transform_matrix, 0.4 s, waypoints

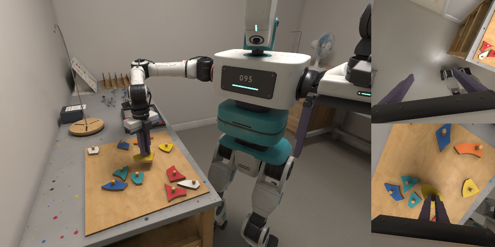R 416 -283 78, 1 0 -100, -99 11 -1, 13. L 409 318 310, 0 0 -100, 0 -100 0, 128. Base. Camera 850 295 573, -69 -57 -46, -63 78 -2
right matrix: -0.106 -0.994 0.007 0.416 -0.994 0.106 0.001 -0.283 -0.002 -0.007 -1.000 0.078; gripper: 0.013
left matrix: 1.000 0.001 0.000 0.409 0.001 -1.000 0.000 0.318 0.000 0.000 -1.000 0.310; gripper: 0.128
base: 0.000 0.000 0.000

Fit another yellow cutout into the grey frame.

right matrix: 0.221 -0.975 0.003 0.373 -0.975 -0.221 0.004 -0.352 -0.004 -0.004 -1.000 0.106; gripper: 0.000
left matrix: 1.000 0.001 0.001 0.409 0.001 -1.000 0.000 0.317 0.001 0.000 -1.000 0.311
